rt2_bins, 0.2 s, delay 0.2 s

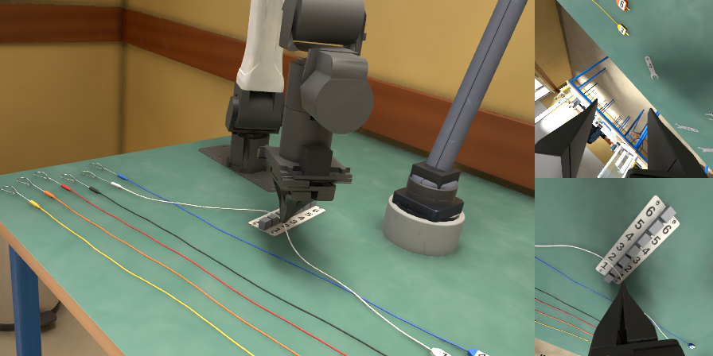R 165 -98 28, 3 5 -100, -89 46 0, 0. L 298 316 114, 71 -18 -68, -31 79 -54, 75. Camera 596 318 319, -64 -67 -38, -75 65 12

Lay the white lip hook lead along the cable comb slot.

0 129 131 124 128 128 127 255 128 128 128 128 128 128 0
